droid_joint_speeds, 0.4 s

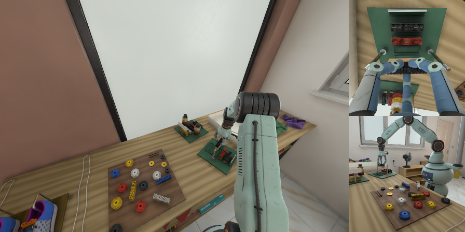R joints 42 43 85 5 48 -126, 419 -386 131, -1 1 -100, 17 99 1, 20, tips 0 -16 145, 13 5 144, -20 12 147. Torso joints 311. Base. Camera 49 171 780, 73 -36 -58, -44 -90 0

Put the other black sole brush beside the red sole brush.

[-0.01, 0.09, 0.00, 0.01, -0.09, 0.00, 0.96, 0.000, 0.000, 0.000, -0.001, 0.003, 0.001, -0.003, -0.001, 0.002, 0.000, 0.000, 0.000, 0.000]
